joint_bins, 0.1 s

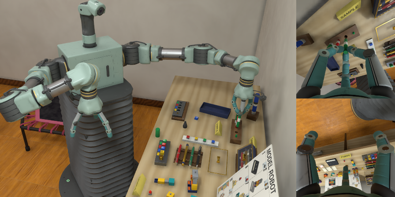R joints 97 36 -72 113 -128 139 118, 425 -156 215, 0 0 -100, 0 100 0, 142, tips 0 -82 147, 71 41 147, -71 41 147. L joints 96 53 -85 54 -137 124 -87, 562 516 146, 0 1 -100, 71 -71 -1, 8, tips 0 13 146, 11 -6 146, -10 -5 146. Torso joints 266. Base. Camera 1360 -450 944, -73 43 -53, 50 87 1

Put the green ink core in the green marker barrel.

128 128 128 128 128 128 128 255 128 128 128 128 128 128 128 128 128 137 130 121 128 128 134 114 0 128 128 128 128 128 128 128 128 128 128 128 128 128
